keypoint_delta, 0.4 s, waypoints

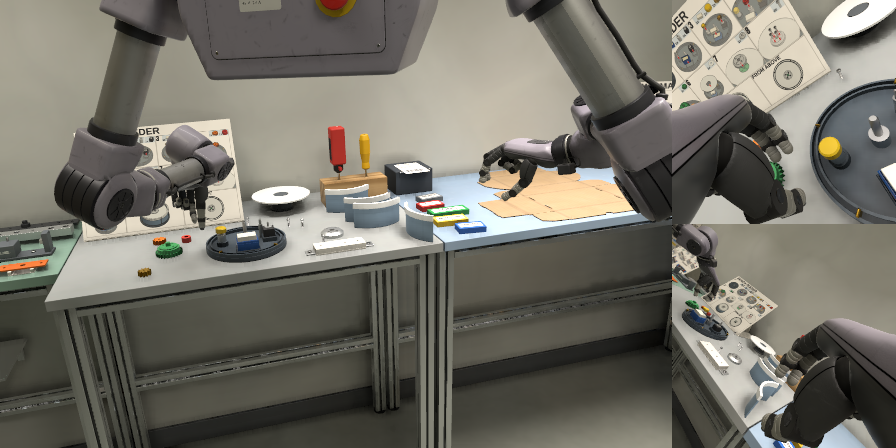R 307 325 1089, -42 83 38, -61 -56 56, 40, tips 15 19 124, 23 74 126, 5 75 125, -11 40 66, -27 38 60. L -341 412 1226, -2 100 1, 36 2 -93, 38, tips 15 -20 124, 23 -74 125, 5 -74 125, -11 -40 66, -27 -37 59. Base. Camera 503, -2 34 94, 100 6 0

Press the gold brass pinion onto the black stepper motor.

R500499500503503498497498504t501498500i500501500m500500500r500500500l500500500 L429510441499499492505501504t500502501i500499500m500498500r500500500l500500500 B500500500
